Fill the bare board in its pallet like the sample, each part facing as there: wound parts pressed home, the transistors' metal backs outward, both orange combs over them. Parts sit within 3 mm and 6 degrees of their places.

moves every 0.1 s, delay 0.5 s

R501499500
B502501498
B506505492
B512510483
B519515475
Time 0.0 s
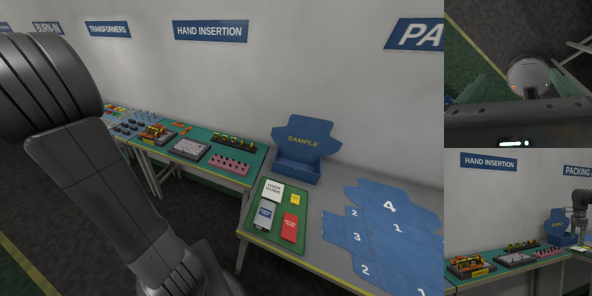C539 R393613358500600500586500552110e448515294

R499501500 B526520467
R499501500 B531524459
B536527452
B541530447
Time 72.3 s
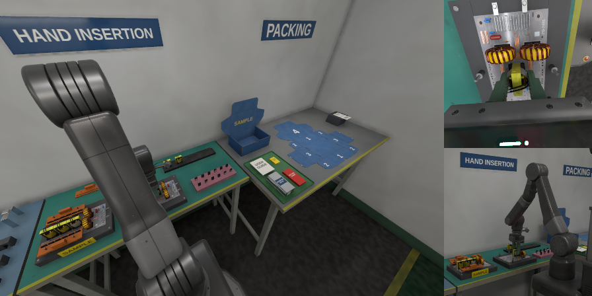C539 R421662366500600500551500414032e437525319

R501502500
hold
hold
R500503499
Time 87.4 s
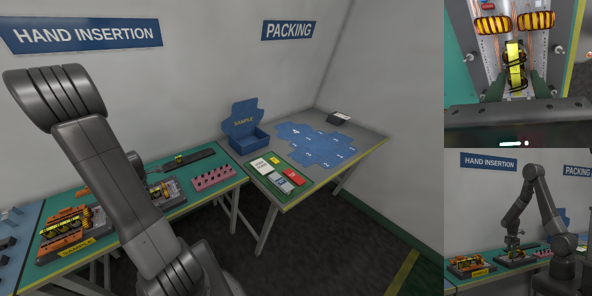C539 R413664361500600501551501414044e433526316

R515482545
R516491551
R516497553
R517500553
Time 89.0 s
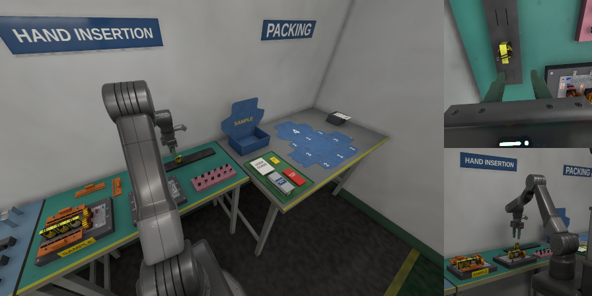C539 R433651426500600499551499414044e444544349

hold
hold
hold
R500505499
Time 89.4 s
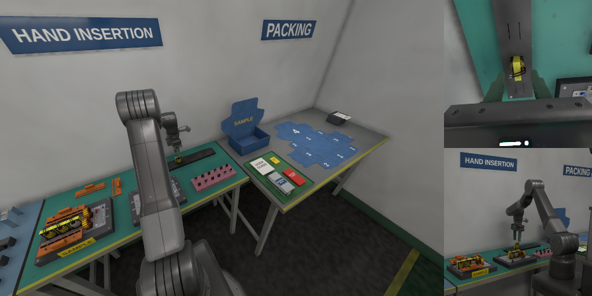C539 R435658430500600500551500414044e444548353

R500511499
R500516499
R500517499
R500516498
R500512499
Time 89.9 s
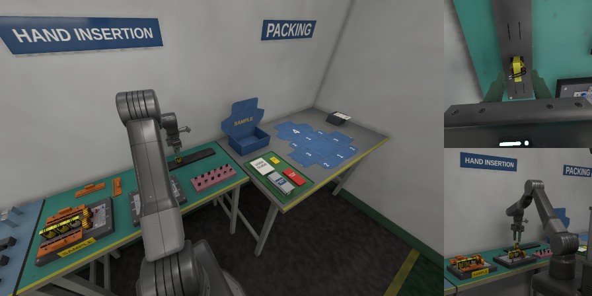C539 R435658430500600500551500414044e444549353

R500508499
R500505499
R500503499
hold
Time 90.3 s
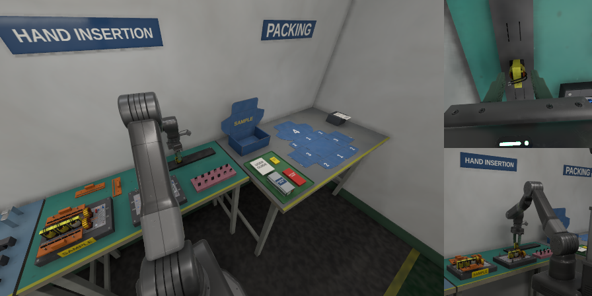C539 R435665430500600500551500414044e443552356

hold
R500499499500500500460
R500499499500500500460
R500499499500500500460
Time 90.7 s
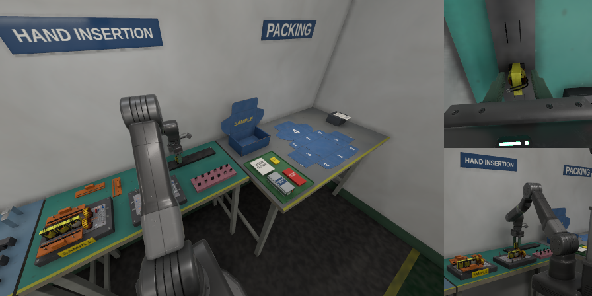C539 R435669430500600500551500414044e443554357

hold
R500499499501500500462
hold
R500498499
R500493499
R499486498
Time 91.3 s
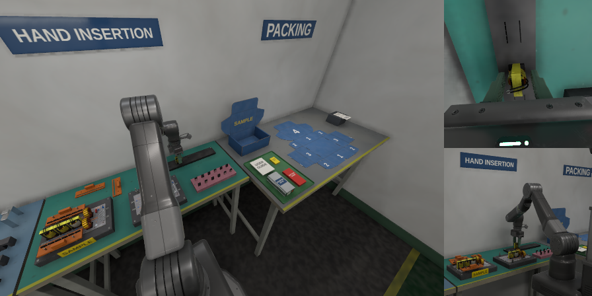C539 R435669430500600500551499414032e442554357

R497479492
R494474483
R489471471
R484473461
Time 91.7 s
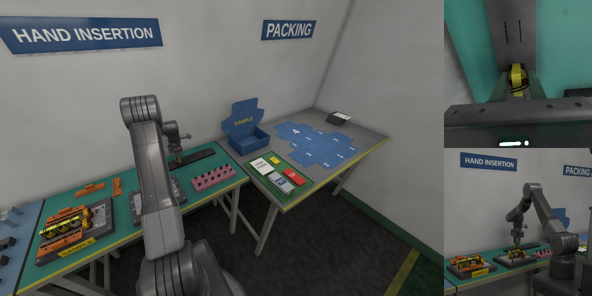C539 R435669430500600500551500414032e443553356

R482476455
R481479454499500500500
R481482453
R482484452
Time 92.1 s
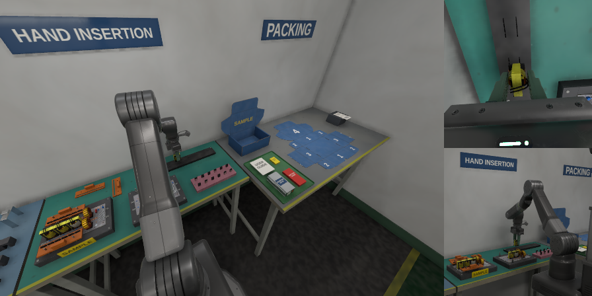C539 R433659425500600501551500414032e443544349

R482484452
R481484452
R481485452
R481486452
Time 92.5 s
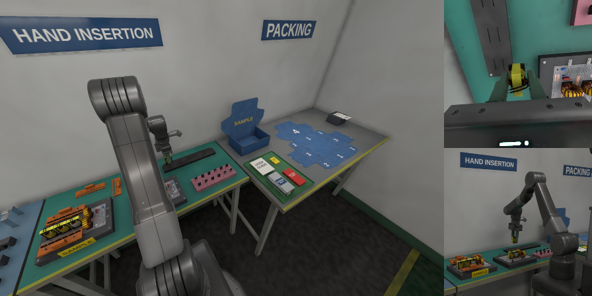C539 R425650407500600500551500414032e441533334

R481488453
R482490454
R483496457
R485504461
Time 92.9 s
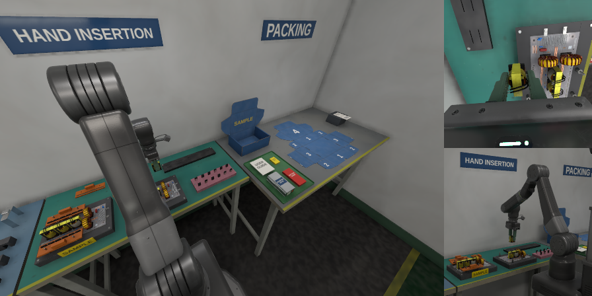C539 R416643386500600500551500414032e441524318

R489516470
R493525480
R497528490
R499527497
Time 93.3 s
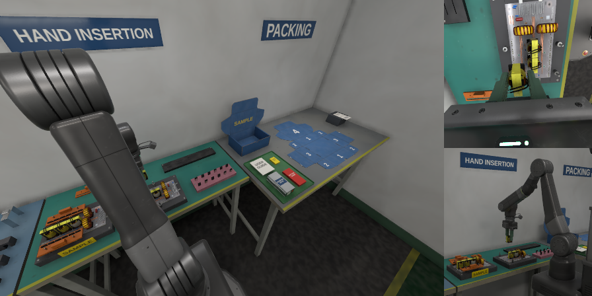C539 R408639366501600500551500414032e442519305

R501525499
R501521500
R501517500
R501514500
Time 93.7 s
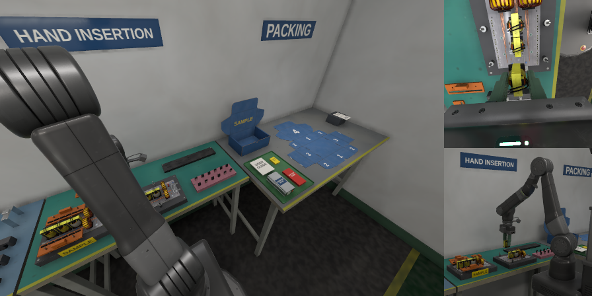C539 R403647355501600500551500414032e437520304

R501509499
R500506499
hold
hold
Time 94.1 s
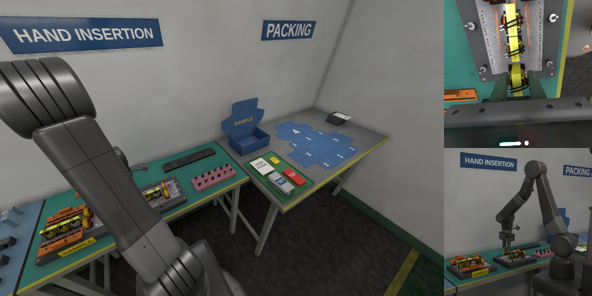C539 R403658355500600500551500414032e431524310

R501499500
hold
hold
hold
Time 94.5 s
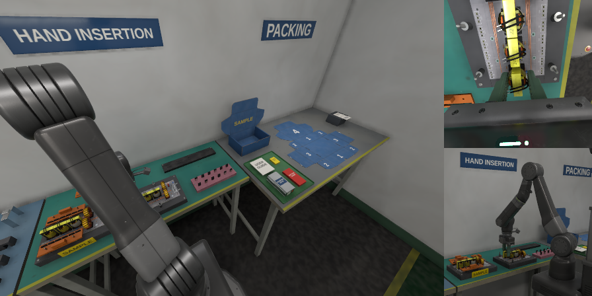C539 R403662355500600500551500414032e429526311

R502500500
R504501501
R503502501
hold
R501501499
R501501499
R501502499
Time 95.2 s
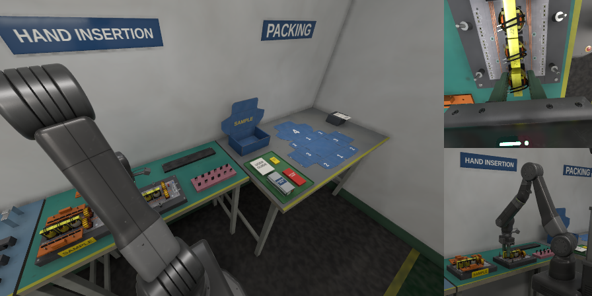C539 R404662355500600500551500414032e429526312

R500502499
R500502500
R501502500
hold
